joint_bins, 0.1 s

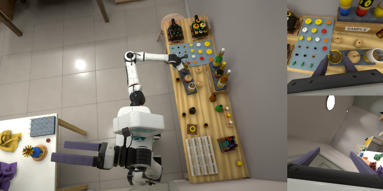R joints 156 -3 -15 31 10 69 -121, -105 -147 1023, -97 8 24, -20 36 -91, 128. L joints 95 104 -102 107 -105 60 28, 401 589 103, 42 16 -89, 36 -93 0, 53. Torso joints 311. Base. Camera 224 -209 1694, -10 33 -94, 99 0 -10

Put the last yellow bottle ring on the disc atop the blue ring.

128 128 128 128 128 128 128 255 127 128 127 128 128 127 128 87 128 128 128 128
